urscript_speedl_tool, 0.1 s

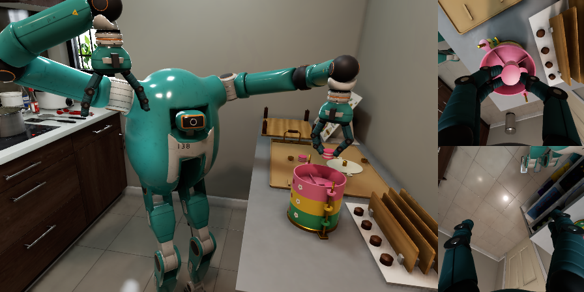R -256 162 672, 0 100 0, 83 0 55, 126, tips 0 -75 146, 12 74 147, -12 74 147. L 336 292 744, 0 100 -1, 80 0 -61, 25, tips 0 22 145, 12 -21 146, -12 -18 146. Base. Camera 519, 1 36 93, 100 -3 0

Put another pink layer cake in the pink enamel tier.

speedl(in_tool([0.000, 0.000, 0.000, 0.00, 0.00, 0.00]), a=5) # right
rq_move(0) # right
set_thumb([0.000, 0.000, 0.000]) # right
set_index([0.000, 0.000, 0.000]) # right
set_middle([0.000, 0.000, 0.000]) # right
speedl(in_tool([0.007, -0.004, 0.070, 0.00, 0.00, 0.00]), a=5) # left
rq_move(235) # left
set_thumb([0.000, 0.000, 0.000]) # left
set_index([0.000, 0.000, 0.000]) # left
set_middle([0.000, 0.000, 0.000]) # left
set_base([0.000, 0.000, 0.00])
